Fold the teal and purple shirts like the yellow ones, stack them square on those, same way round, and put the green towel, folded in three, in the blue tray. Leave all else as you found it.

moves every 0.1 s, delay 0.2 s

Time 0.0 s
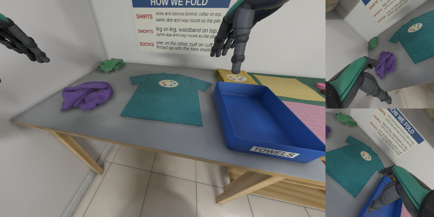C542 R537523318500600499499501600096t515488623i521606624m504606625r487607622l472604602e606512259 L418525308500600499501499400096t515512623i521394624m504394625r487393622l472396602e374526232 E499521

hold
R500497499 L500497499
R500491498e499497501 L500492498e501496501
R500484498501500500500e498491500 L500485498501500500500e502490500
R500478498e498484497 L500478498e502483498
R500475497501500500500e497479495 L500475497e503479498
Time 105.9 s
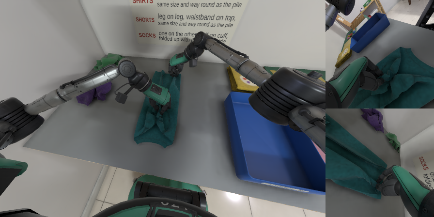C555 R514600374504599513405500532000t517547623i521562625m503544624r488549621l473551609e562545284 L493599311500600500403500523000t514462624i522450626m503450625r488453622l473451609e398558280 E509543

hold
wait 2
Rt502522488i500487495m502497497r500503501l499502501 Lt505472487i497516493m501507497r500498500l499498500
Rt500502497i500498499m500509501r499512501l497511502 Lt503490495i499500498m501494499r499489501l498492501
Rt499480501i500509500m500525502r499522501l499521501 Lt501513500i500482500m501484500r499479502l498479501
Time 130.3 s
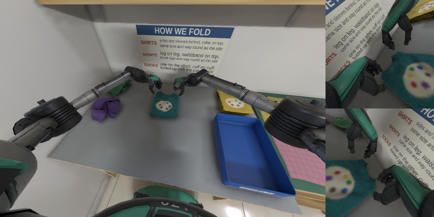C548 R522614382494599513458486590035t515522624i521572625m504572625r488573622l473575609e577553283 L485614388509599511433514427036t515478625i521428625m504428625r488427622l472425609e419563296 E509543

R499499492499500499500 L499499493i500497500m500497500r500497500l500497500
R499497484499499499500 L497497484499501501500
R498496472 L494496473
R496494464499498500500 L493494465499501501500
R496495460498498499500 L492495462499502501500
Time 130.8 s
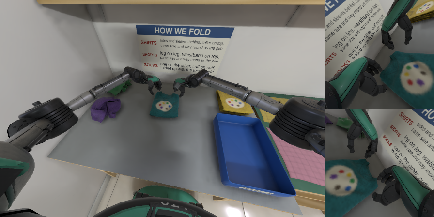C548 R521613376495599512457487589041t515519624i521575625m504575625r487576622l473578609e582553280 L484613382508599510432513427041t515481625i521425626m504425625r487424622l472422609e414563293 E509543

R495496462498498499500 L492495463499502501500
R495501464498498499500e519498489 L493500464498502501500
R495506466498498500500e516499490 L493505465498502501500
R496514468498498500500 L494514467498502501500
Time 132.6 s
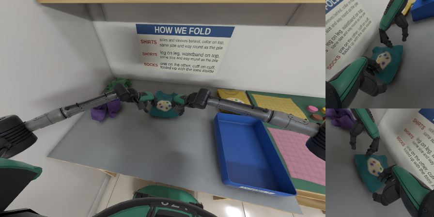C549 R517618347496600507451491587041t515519624i521575625m504575625r487576622l473578609e597556270 L478618351506600506428509431041t515481625i521425626m504425625r487424622l472422609e394563279 E509543

Re507514505 Le495515504
Re507515505 Le495516505
Re507516505 Le495516505
Re506516506 Le495516505
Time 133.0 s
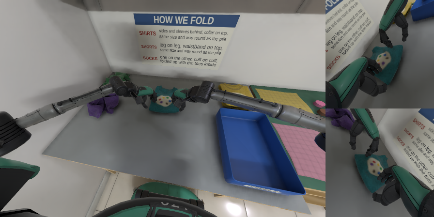C551 R516610343496600508451491587041t515519624i521575625m504575625r487576622l473578609e599553269 L478609348506600506428509431041t515481625i521425626m504425625r487424622l472422609e391560277 E509543

R500499499e506515506 Le496516505
Re505514506 Le496515505
Re504513506 L500500499e497513505
R500500500e503512505 Le497511504
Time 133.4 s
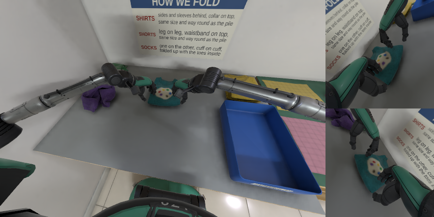C553 R516599339496600508451491587041t515519624i521575625m504575625r487576622l473578609e601548267 L477599344506600506428509431041t515481625i521425626m504425625r487424622l472422609e389555274 E509543

Re502509504 L499501500500500501500e498509503
R500500500 Le500506503
hold
hold
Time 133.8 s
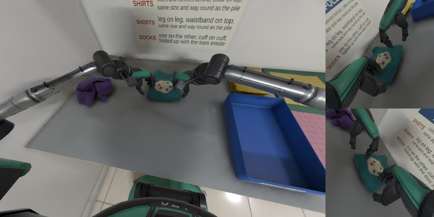C555 R515592336496600508451491587041t515519624i521575625m504575625r487576622l473578609e602545265 L476592341506600506428509431041t515481625i521425626m504425625r487424622l472422609e388552272 E509543

hold
R500504500 L501504500
R500508500 L501508500
R500512501 L501512500
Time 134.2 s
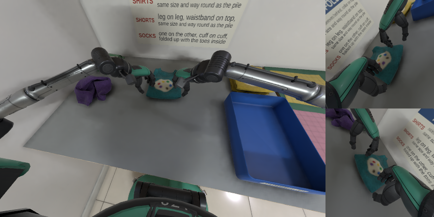C555 R515591336496600508451491587041t515519624i521575625m504575625r487576622l473578609e602545265 L476591341506600506428508431041t515481625i521425626m504425625r487424622l472422609e388552272 E509543

R500514501499500499500 L501514500
R500516501 L501516501499500500500
R500516501 L501516501
R501516501 L501517500
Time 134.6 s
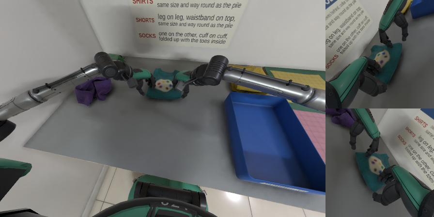C555 R515596336496600507451492587041t515519624i521575625m504575625r487576622l473578609e601547265 L477596341506600506428508431041t515481625i521425626m504425625r487424622l472422609e388554272 E509543

R501515501 L501516500
R501513501 L501513500
R500510500 L501509500
R500506500499500500500 L500507500
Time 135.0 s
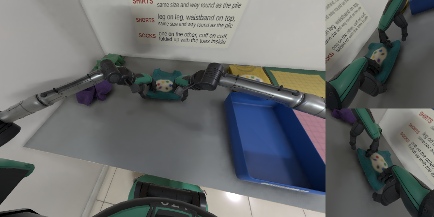C555 R515602337497600507451492587041t515519624i521575625m504575625r487576622l473578609e600550265 L477602341506600505428508431041t515481625i521425625m504425625r488424622l472422609e389556272 E509543

Ri500501500
hold
R500505500499500499500m500501501 L500506500498500501500m500498501
hold
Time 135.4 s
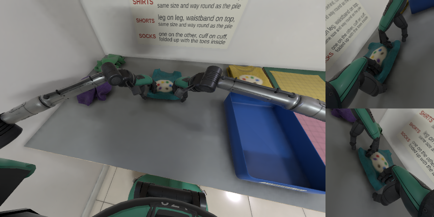C555 R515603337496600507451492587041t515519624i521575625m504575625r487576622l473578609e600550265 L477603342506600507428509431041t515481625i521426625m504426625r488425622l472422609e389556272 E509543

Li500498500r500499499
Rt500504501i500496501m500496501r500495500l500495500 Lt500494500i500504500m500504501r500505500l500506500
hold
Rt500504500i500496500m500495500r500495500l500495500 Lm500504501l500506500
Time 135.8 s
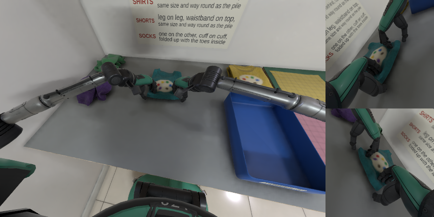C555 R515603337496600507451492587040t515519624i521574625m504574625r488575622l472577609e600550266 L478603342506600506428509431039t515480625i521426625m504426625r488425621l472423609e389556272 E509543

Rt500505500i500493500m500494500r500495500l500495500 Lt500495500i500504500m500505500r500505500l500506500
Rt500505500m500494500r500495500l500495500 Lt500496500i500505500m500505500r500505500l500505500
Rm500495500r500495500l500495500 Lt500495500m500505500r500505500l500505500
Rt500505500i500492500m500494500r500495500l500495500 Lt500495500i500505500m500505500r500505500l500505500
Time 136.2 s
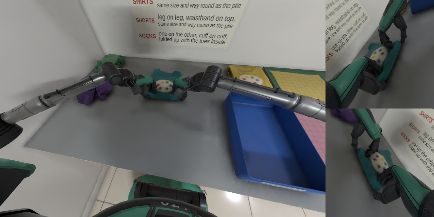C555 R515603337496600508451491587030t515525625i521570626m504569626r488568622l472570609e600550265 L478603342506600506428509431029t515473625i521429625m504430625r488432622l472432609e389556272 E509543

Rt500505500m500494500r500495500l500495500 Lt500495500i500505500m500505500r500505500l500505500
Rt499505500i500497499m500494500r500494500l500495500 Lt500495500i500506500m500505500r500505500l500505500
Rt499505500m500493500r500494500l500495500 Lt500495500i500507500m500505500r500505500l500505500
Rt500506500m500493499r500494500l500495500 Lt500495500i500502500m500505500r500505500l500505500
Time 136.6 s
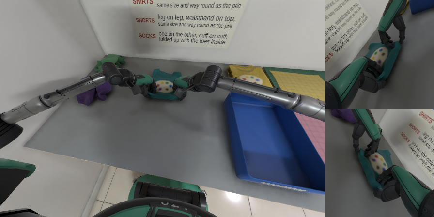C555 R515603337496600508451491587020t515530625i521567626m504565626r487562622l472564609e600550266 L478603342507600506428509431021t515468625i521431626m504434625r488438622l472437609e389556273 E509543

Rt500506500m500498499r500494500l500495500 Lt500494500i500501499m500505500r500505500l500505500
Rt500507499r500494500l500495500 Lt500494500m500501500r500505500l500505500
Rt500507499r500494500l500495500 Lt500494499r500505500l500505500
Rt500506500r500494500l500495500 Lt500493500r500505500l500505500
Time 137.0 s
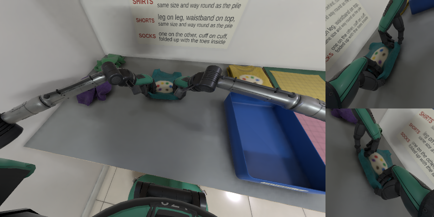C555 R515603337496600508451492587014t515536625i521567625m504564626r487555622l472557609e600550266 L478603342507600506428509431014t515463625i521432626m504435626r488444622l472444609e389556273 E509543

Rt500505500m500499500r500494499l501495500 Lt500492499i500501500r500506500l500505500
Rt500506500l501495500 Lm500501500r500506500l500504500
Rt499507499i500499500 Li500501500r499500500l500501500
Lt502488495i500507499m500504499r500488500l500488500
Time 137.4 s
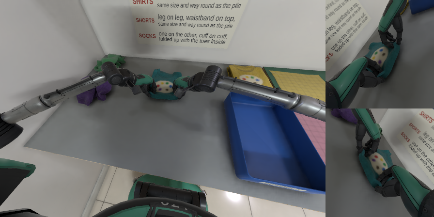C555 R515603337496600507451492587010t516541625i521567625m504564626r487547621l472551609e600550266 L478603342506600506428509431010t514457625i521431626m504434626r487451622l472450609e389556273 E509543

Rt500507497i500496499m501497499r500512500l499508500 Lt503476488i500513496m501508497
Rt502518492i500489497m501493498l500512500 Lt504470483i499518494m501510496
Rt504528485i500483495m501490496
Rt504528484i500482494m500490496 Lt504474485
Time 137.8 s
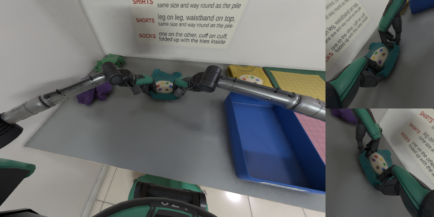C555 R515603337496600507451492587003t515547624i521567625m504564625r487555621l472556609e600550265 L478603342506600506428509431004t515452623i521433625m504435625r487440622l472438609e389556272 E509543

hold
hold
Ri499483495
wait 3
R501502500 L498502500
R502497500 L498498501499500501500
R502491502500500500500 L499491503
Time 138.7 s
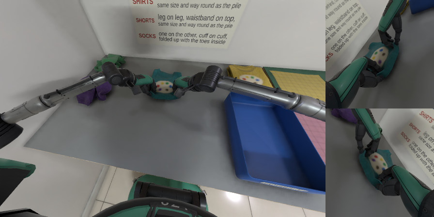C555 R515603337496600507451492587002t516548623i521566625m504564625r487558621l473561609e600550266 L478603342506600506428509431004t515452623i520433625m504435625r487439622l472438609e389556273 E509543

R501484503 L499484504500500500500
R501480503501500501500 L500480504501500499500
R501479504 L500480504
R501481505501501501500e501490503 L501480505501499499500
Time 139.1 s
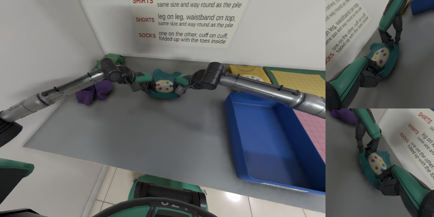C555 R516598338496600507451492587001t516548623i522566625m503564625r487559621l473561609e601548265 L477598342506600506428508431003t515452623i520433625m504435625r487439622l472438609e389554273 E509543

R500481506502501501500 L501481507501499499500
R501481506502502501500 L501481507501499498500
R501481506 L501480507501499498500
R501481506501501500500 L501481507501498499500
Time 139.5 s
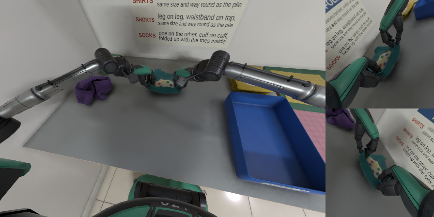C555 R516590340495599510452489587001t516548623i522566625m503564625r487559621l473561609e601544266 L478590344508599508429511431003t515452623i520433625m504435625r487439622l472438609e390553274 E509543

R501482507501501500500 L501482507501498499500
R501485506501501501500 L500485506501499499500
R501489504501501501500 L500489504
R500493501 L500494502
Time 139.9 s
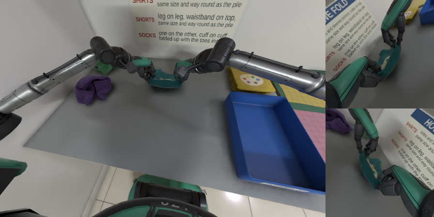C555 R516583343495599511454488588001t516548623i522566625m503564625r487559621l473561609e601542267 L478583347510599509431513429003t515452623i520433625m504435625r487439622l472438609e391552276 E509543

R500497500
hold
L500500500
hold
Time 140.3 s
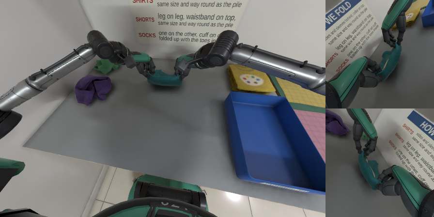C555 R516581343494599512454486588001t516548623i522566625m503564625r487559621l473561609e601541267 L478581348510599510431514429003t515452623i520433625m504435625r487439622l472438609e391551276 E509543

R501498501501500500500 L500497501501499499500
R501492504503501501500 L501492504503499498500
R502484508505502502500 L501484508504498496500
R502477512507502504500 L501477513506498495500e499494501
R503473514509502504500 L501473515507497494500
R503471514510503505500 L501472516508497493500
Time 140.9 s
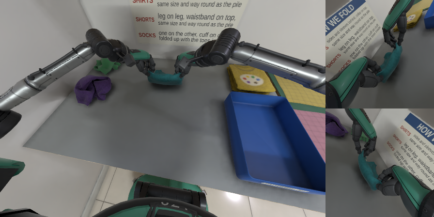C555 R517577346492598517456482588001t516548623i522566625m503564625r487559621l473561609e601540267 L479576351514598514433519429003t515452623i520433625m504435625r487439622l472438609e391550276 E509543

R503472513509503504500e503494499 L501472515507497493500
R502471513509503504500e503493499 L501471514507497493500
R503471511510503504500 L502470512508497493500
R503470509511503505500 L502470509509497493500
